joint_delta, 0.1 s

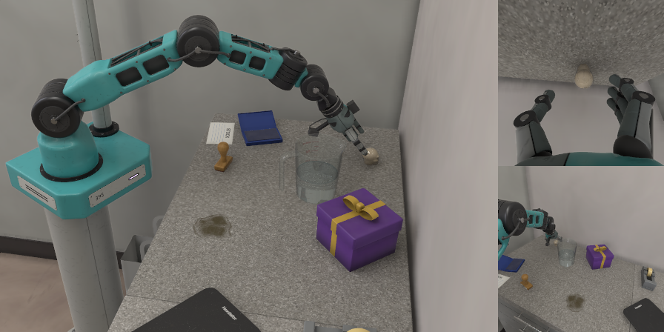R joints -43 59 60 0 23 -92, 588 522 76, 45 41 -79, -70 71 -2, 75, tips 0 -46 122, 19 45 123, 0 45 124, -19 45 123. Camera 1169 -678 869, -52 65 -56, 78 63 0

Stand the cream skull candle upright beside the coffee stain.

R499508485501506501499t500503499i500497500m500499499r500497500
